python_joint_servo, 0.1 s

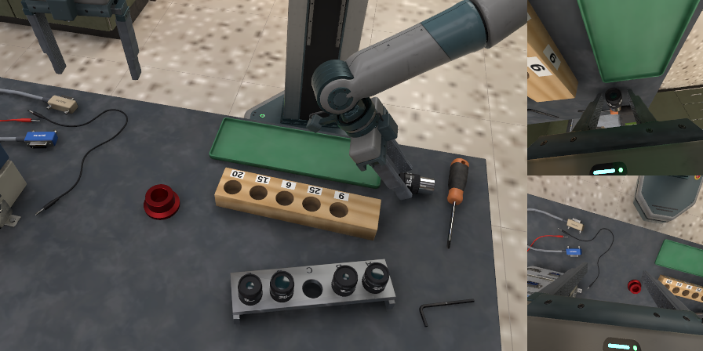R joints 107 59 -96 97 -80 97 -142, 594 -412 208, 0 0 -100, 0 100 0, 128. L joints 94 11 -116 86 -97 101 -20, 633 162 24, 5 61 -79, -100 8 0, 57. Torso joints 638. Camera 1209 -43 727, -62 -7 -78, -12 99 0
right.servo_j([1.872, 1.033, -1.684, 1.697, -1.401, 1.695, -2.476])
right.gripper.move(0.128)
left.servo_j([1.641, 0.192, -2.019, 1.508, -1.696, 1.755, -0.345])
left.gripper.move(0.057)
torso.move(0.638)

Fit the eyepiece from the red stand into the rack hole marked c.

left.servo_j([1.619, 0.092, -2.087, 1.428, -1.711, 1.845, -0.335])
